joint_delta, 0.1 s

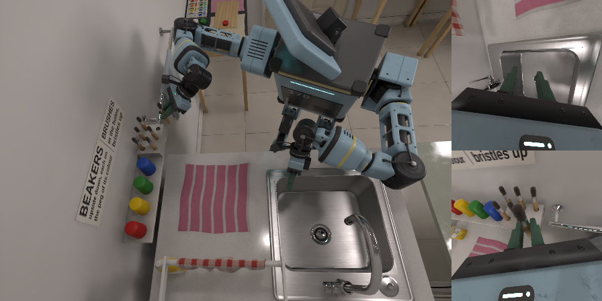R joints -16 107 57 124 56 -94 85, 490 -469 1199, 62 -55 -57, -67 -74 -1, 15. L joints 114 22 -81 115 60 -103 5, 498 60 1072, 57 7 -82, -81 -11 -57, 38. Torso joints 446. Base. Camera 837 79 1975, -35 -29 -89, -46 88 -11

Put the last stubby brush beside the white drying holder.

R492497487461487518488498 B500500500
